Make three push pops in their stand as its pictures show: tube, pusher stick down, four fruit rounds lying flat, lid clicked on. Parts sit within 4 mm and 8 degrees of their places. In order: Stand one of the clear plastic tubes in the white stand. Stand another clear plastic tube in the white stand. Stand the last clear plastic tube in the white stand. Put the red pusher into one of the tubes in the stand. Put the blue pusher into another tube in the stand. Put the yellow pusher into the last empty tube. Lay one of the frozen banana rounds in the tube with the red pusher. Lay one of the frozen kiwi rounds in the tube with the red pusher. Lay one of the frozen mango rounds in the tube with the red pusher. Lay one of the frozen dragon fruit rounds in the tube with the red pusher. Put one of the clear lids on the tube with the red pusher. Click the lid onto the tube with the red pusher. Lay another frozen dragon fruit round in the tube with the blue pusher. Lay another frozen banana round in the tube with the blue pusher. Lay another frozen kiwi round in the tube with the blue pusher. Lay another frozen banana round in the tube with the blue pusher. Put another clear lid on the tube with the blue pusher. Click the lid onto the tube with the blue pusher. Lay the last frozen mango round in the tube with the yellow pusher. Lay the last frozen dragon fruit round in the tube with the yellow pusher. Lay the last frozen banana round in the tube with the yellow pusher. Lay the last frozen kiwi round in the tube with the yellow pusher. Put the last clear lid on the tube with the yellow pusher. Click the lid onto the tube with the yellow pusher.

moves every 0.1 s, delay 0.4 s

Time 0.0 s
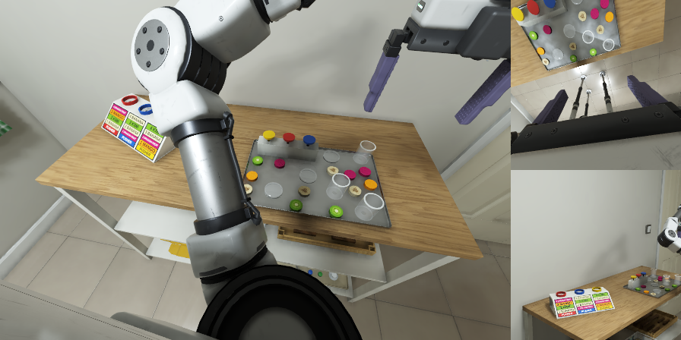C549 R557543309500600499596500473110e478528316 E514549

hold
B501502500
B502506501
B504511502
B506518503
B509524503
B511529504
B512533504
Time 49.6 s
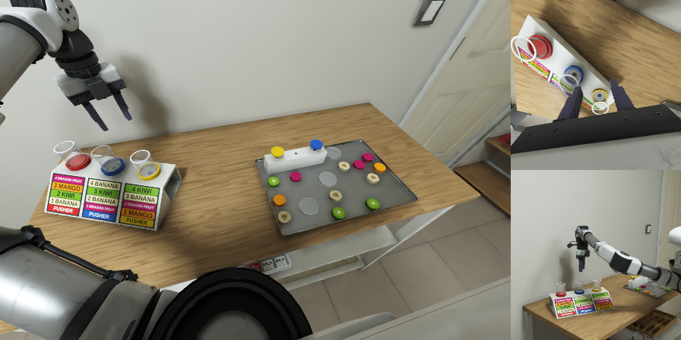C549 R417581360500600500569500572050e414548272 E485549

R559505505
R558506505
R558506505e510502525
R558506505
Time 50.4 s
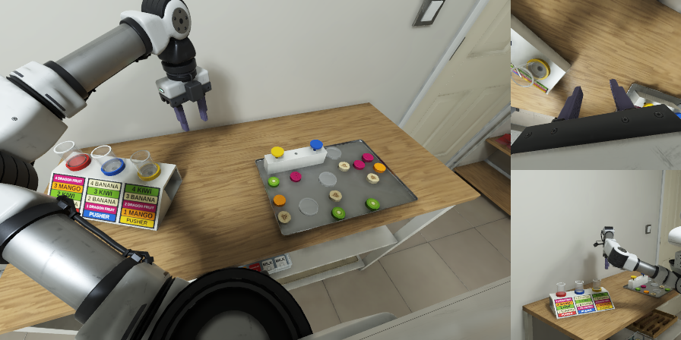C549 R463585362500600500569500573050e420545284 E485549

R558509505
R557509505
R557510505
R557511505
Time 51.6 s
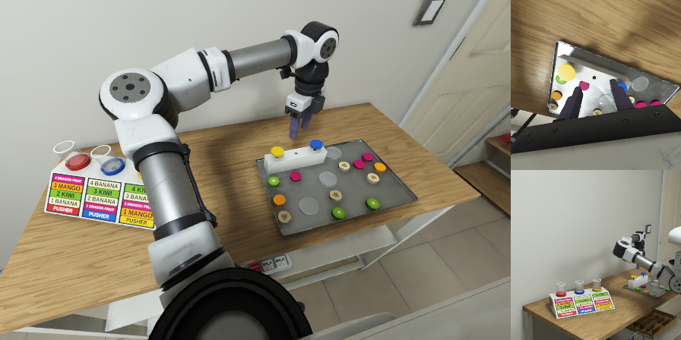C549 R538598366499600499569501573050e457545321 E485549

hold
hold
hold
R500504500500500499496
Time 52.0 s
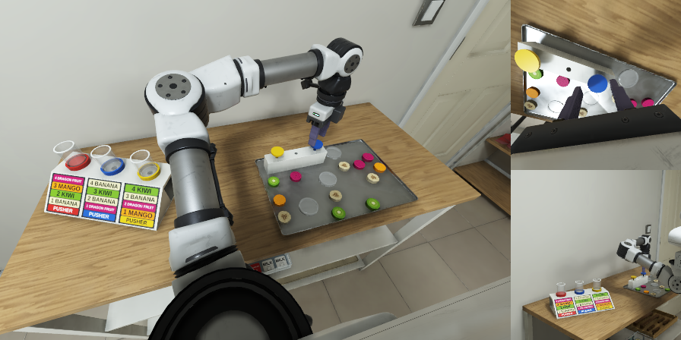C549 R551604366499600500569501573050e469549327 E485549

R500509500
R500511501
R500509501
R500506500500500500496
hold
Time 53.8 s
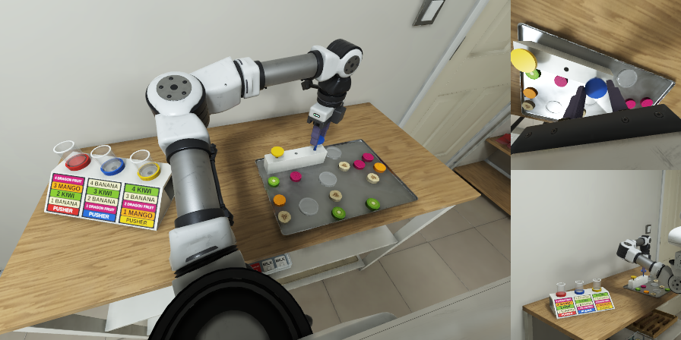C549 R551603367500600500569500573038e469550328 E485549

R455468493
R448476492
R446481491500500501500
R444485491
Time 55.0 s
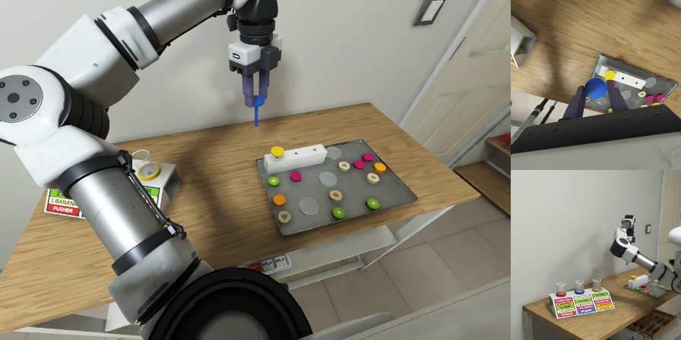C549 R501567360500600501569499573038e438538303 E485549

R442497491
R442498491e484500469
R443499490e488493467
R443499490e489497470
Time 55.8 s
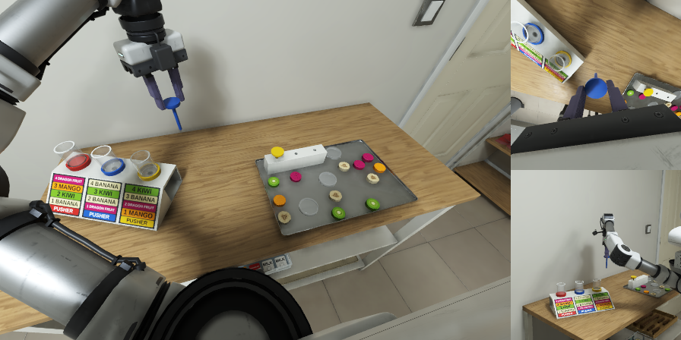C549 R452564353501600500569499572038e419541278 E485549

R443505491
R445510491
R450513492
R464515494
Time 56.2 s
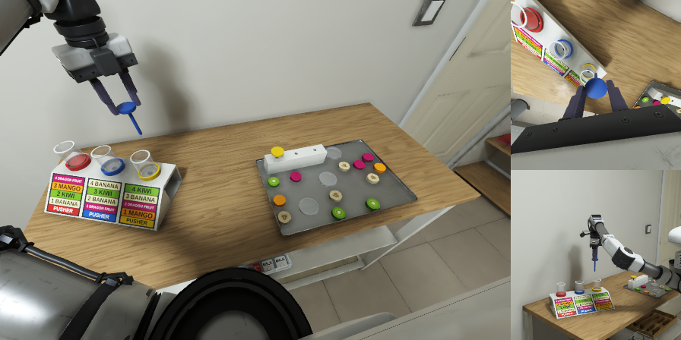C549 R431565351501600500569499572038e416542268 E485549

R478515497
R491510499
R497504500
hold
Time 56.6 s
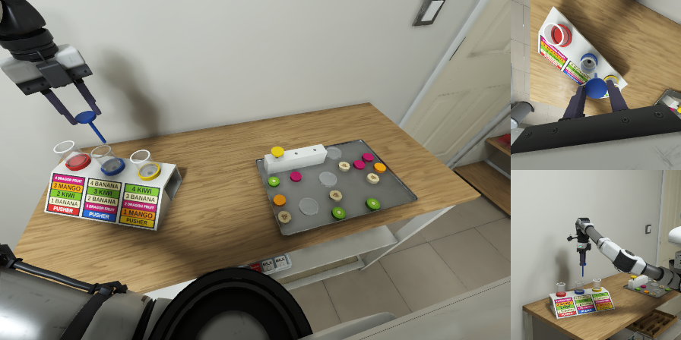C549 R406569347501600500569499573038e413544263 E485549

hold
hold
hold
hold
R501500500
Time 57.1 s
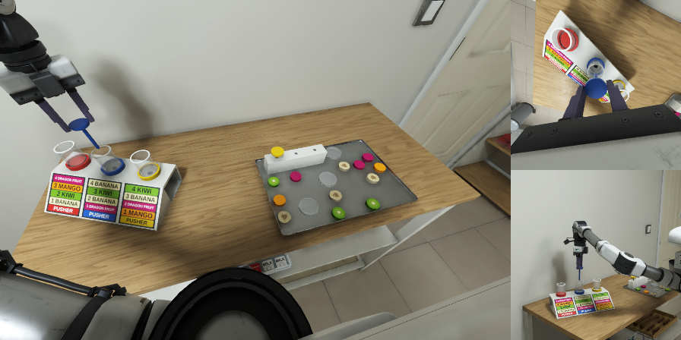C549 R402573347500600500569499572038e412547262 E485549

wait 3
R500508500
R500517500
R499528500e495510493
R499533500e497503491
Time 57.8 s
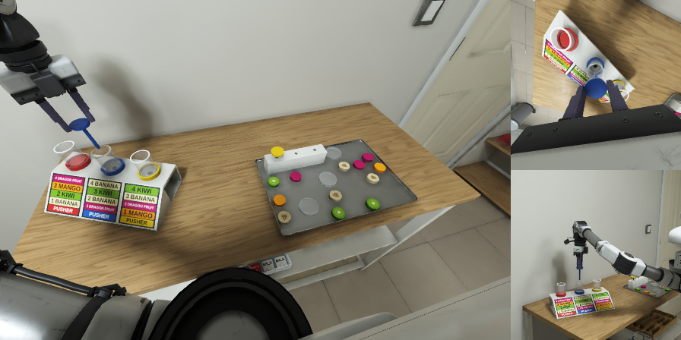C549 R402573347500600501569499573038e412547262 E485549

R500532500e498502490
R500526500e497506494
R500520500e496511497
R499516500500500500511e497508498
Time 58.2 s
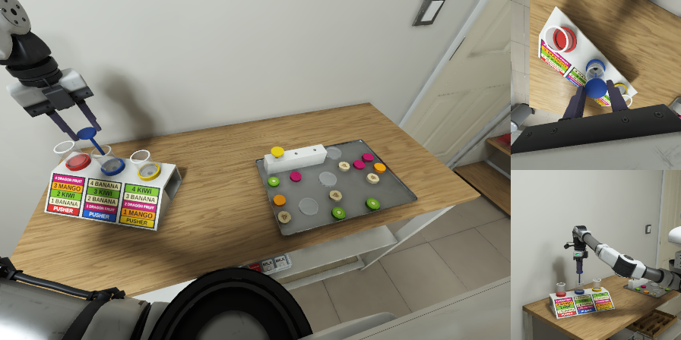C549 R402581347500600500569499572038e411550261 E485549

R500509500e499504499
Re500501500
hold
hold
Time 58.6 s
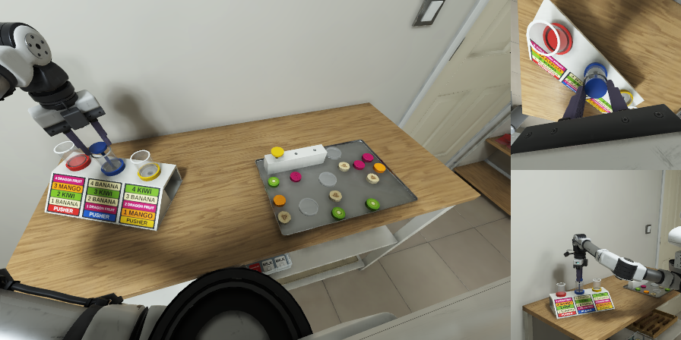C549 R402592347501600500569499572038e410552258 E485549

hold
hold
hold
R501490500
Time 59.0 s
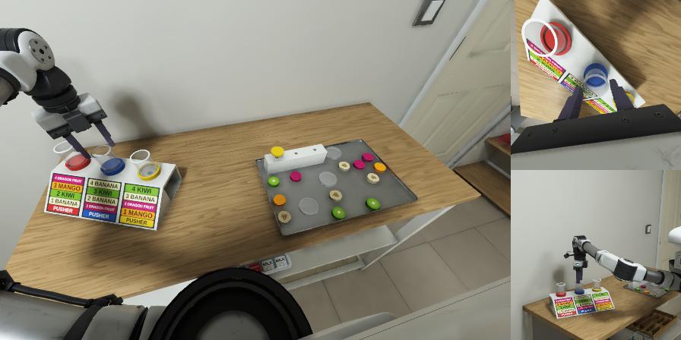C549 R402593347500600500569499572050e409553258 E485549

R506480500
R523477503
R540482506
R552489507
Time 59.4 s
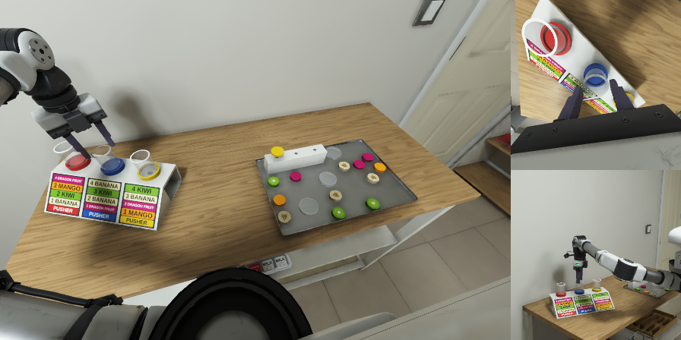C549 R402593347501600500569499572049e409553258 E485549

R556494507
R557499508
R557501508
R557503508
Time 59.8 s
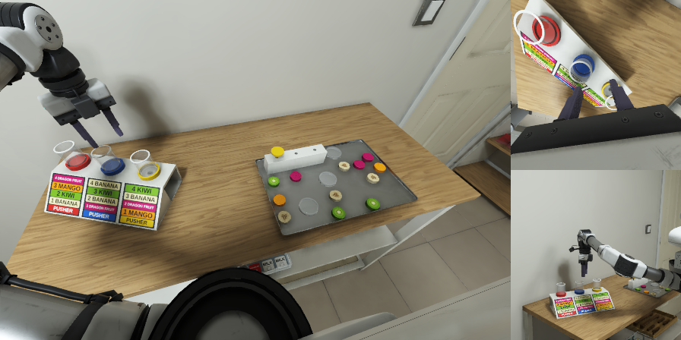C549 R414584348500600500569499572049e411548259 E485549

R557504508
R557506508
R556507508e511491524
R556507507
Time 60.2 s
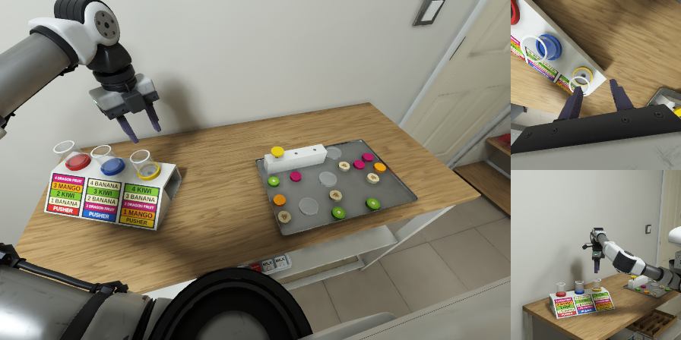C549 R435584350500600500569500572049e413545264 E485549

R556508507
R556509508e511510537
R556510508e513513540
R556512508e518505537
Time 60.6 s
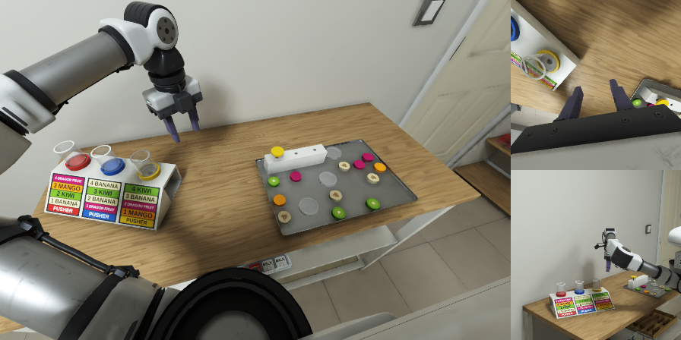C549 R461586353500600500569500573049e417542273 E485549

R556513507
R555514507
R553516508e524515540
R550519507e524520539
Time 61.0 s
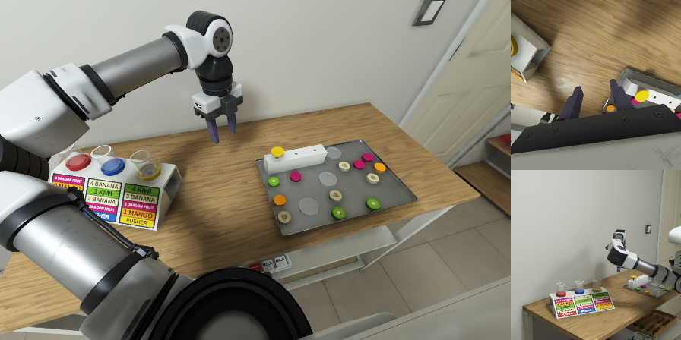C549 R485590355500600500569500573049e423544287 E485549

R546522506
R532521504
R518518503
R507511502
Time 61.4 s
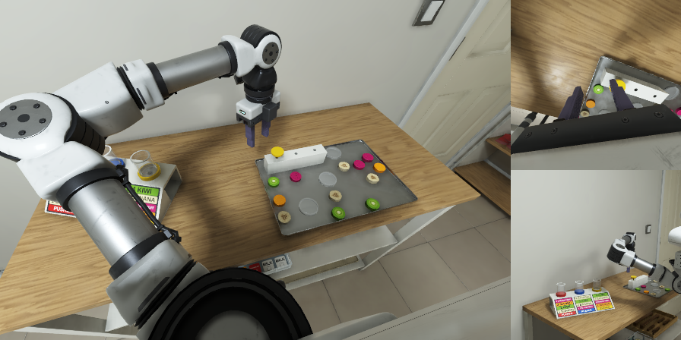C549 R508597358500600500569500572049e433545303 E485549

hold
hold
hold
hold
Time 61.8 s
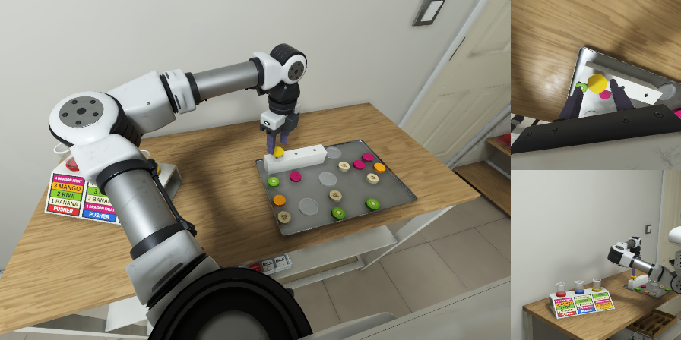C549 R520605359500600500569500572049e441550313 E485549

hold
hold
R499500500
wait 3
R500505500500500500496
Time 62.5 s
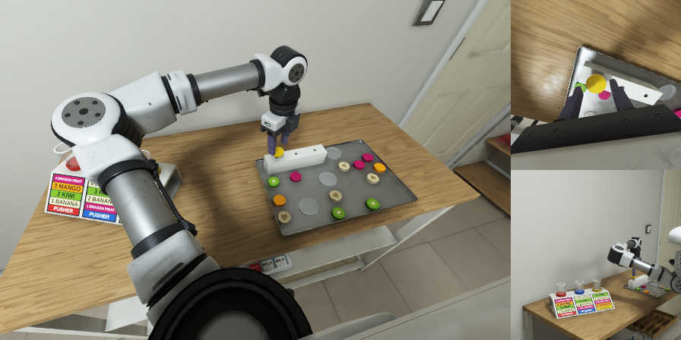C549 R520605359500600500569500572049e441551313 E485549

R501509500
R501510500
R500509500500500500496
hold
R500502500500500500496
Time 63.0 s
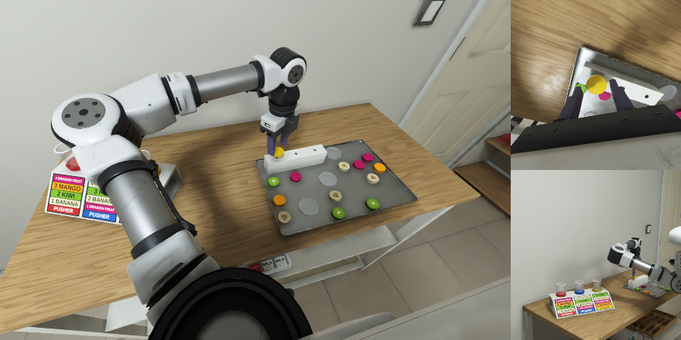C549 R520607359500600500569500572049e441551313 E485549

hold
R500500500500500500496
hold
hold
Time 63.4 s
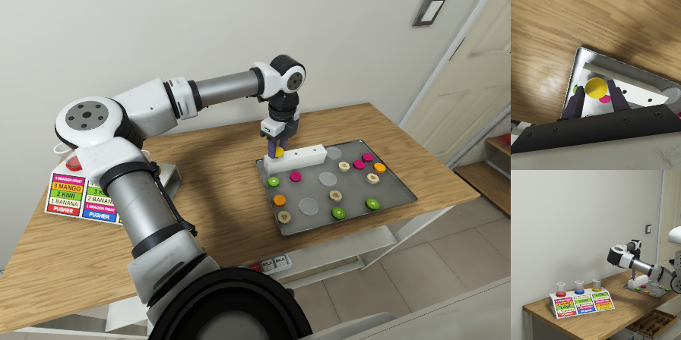C549 R520610359500600500569500572039e441553313 E485549

R500490500
R500478500
R500464499
R499455499
R493450498
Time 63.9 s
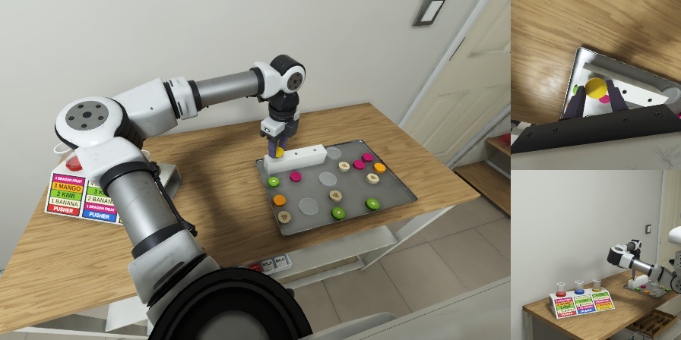C549 R520610359500600500569500572038e441553313 E485549

R485451496
R473457493
R463464491
R455471490
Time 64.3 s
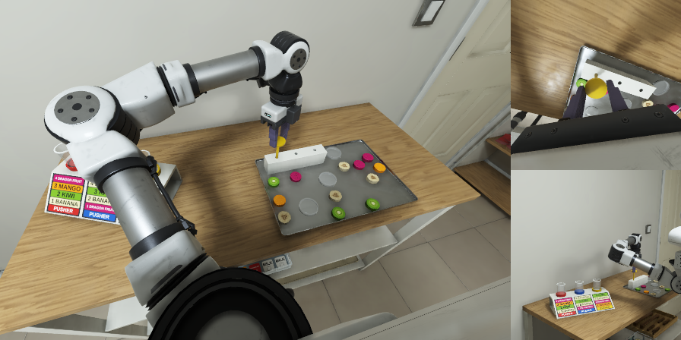C549 R520596359500600500569500573038e442547312 E485549

R451477490
R450482489
R449485488
R448487488
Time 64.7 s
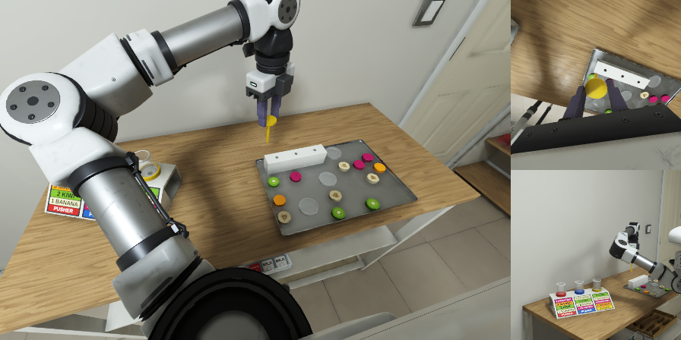C549 R509578357500600500569499572038e438540304 E485549

R447489489
R447492488
R447494488e486497465
R447496488e489491462
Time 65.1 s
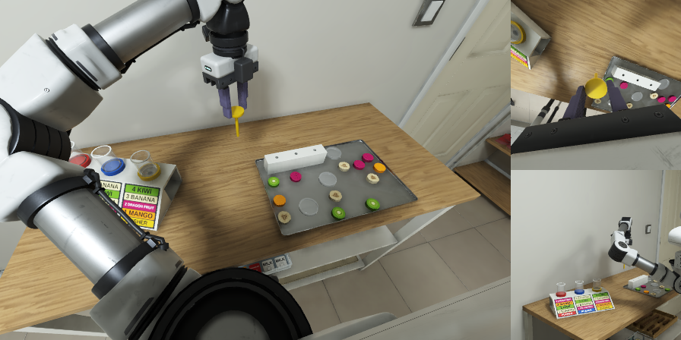C549 R491570353501600500569499572038e427541292 E485549

R447498488e490496466
R447501488e489505471
R447505489e493499470
R449509489e494499472
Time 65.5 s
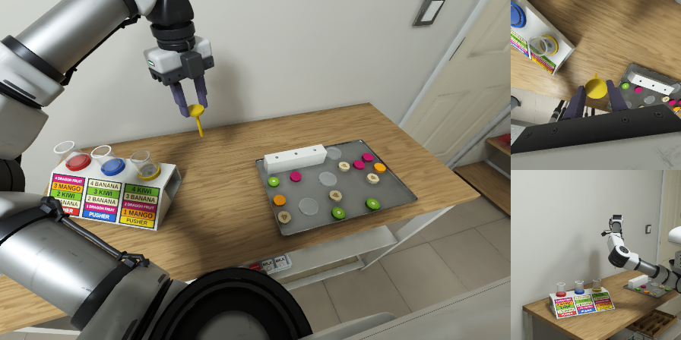C549 R466565349501600500569499572038e419542279 E485549

R455512490
R469516493
R483517496
R494510498
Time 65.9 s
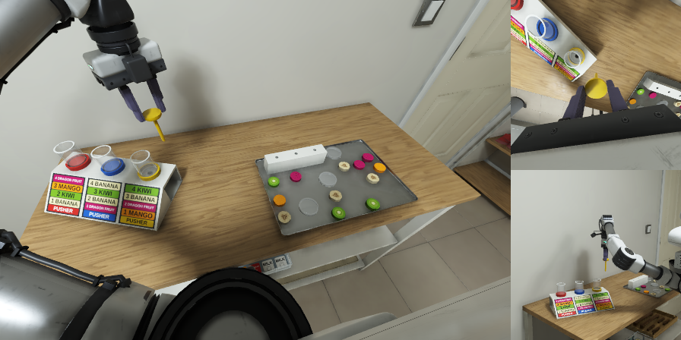C549 R444566344501600500569499572038e415542265 E485549

R498503500
hold
hold
R500508500
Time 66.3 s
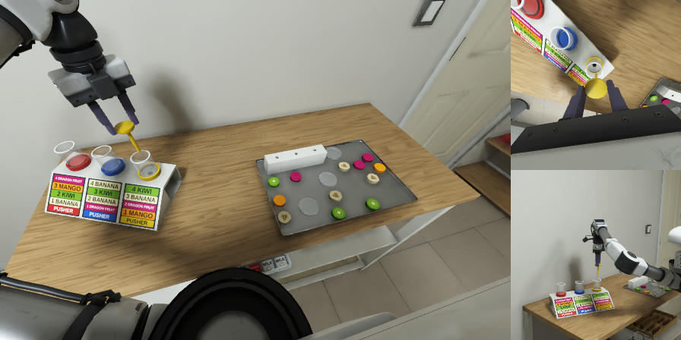C549 R430572342501600500569499572038e412546258 E485549

R499518500
R499528500e497508495
R499533501e499501491
R500531500e499500492
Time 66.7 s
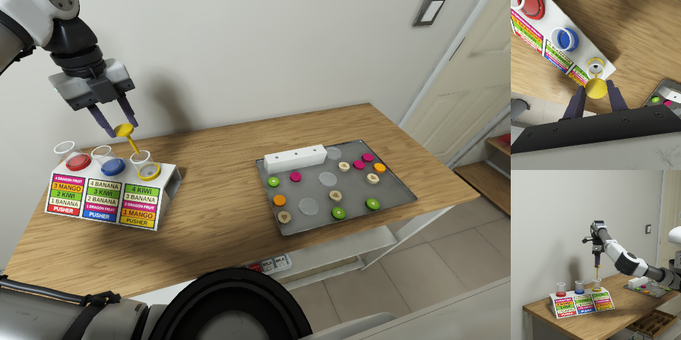C549 R429573342500600500569499572038e412546258 E485549

R500526500
R500521500500500500500
R500516500500500500512
R500509500
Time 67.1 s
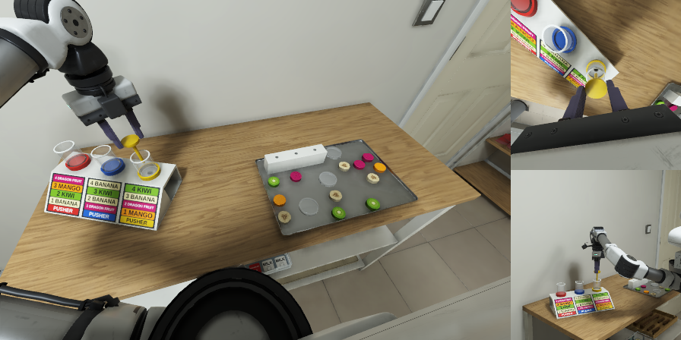C549 R429583342500600500569500573038e411548256 E485549

hold
R500500500
hold
hold
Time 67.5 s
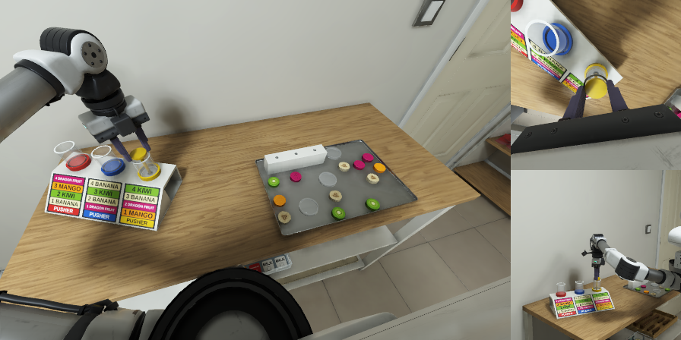C549 R429592342500600500569500572038e409551254 E485549

hold
hold
hold
R501490500
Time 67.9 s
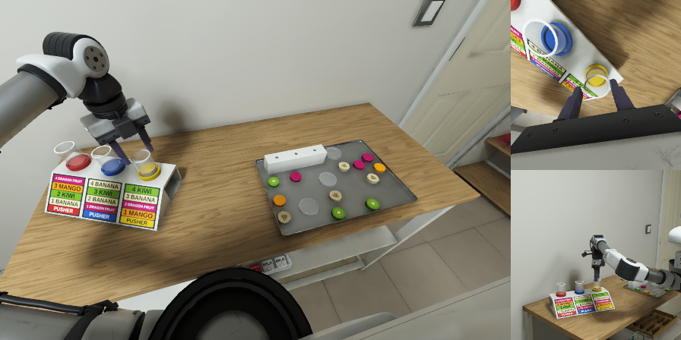C549 R429593342500600500569500572050e409552254 E485549

R505482500500500500496
R521481499
R539487497
R550494497
